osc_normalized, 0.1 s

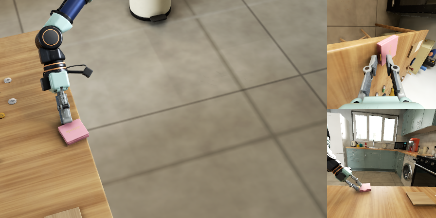R -26 -331 786, 29 -66 -69, 44 -55 71, 22. Base. Camera 399 -1366 1938, -9 69 -72, 99 12 -1

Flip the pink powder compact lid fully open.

[0.003, -0.007, -0.003, 0.000, 0.000, 0.000, 0.54, 0.000, 0.000, 0.000]
